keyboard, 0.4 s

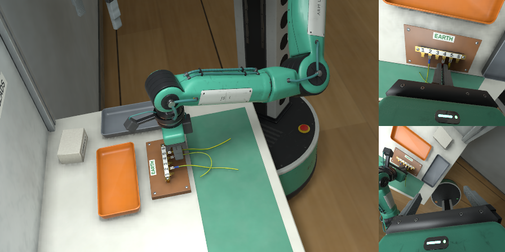R -289 584 946, 0 100 0, -80 0 60, 110. L -139 874 755, 0 100 0, -14 0 99, 3. Camera 912, -9 72 69, 99 13 0

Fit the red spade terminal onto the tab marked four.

L> a8 r1 x3
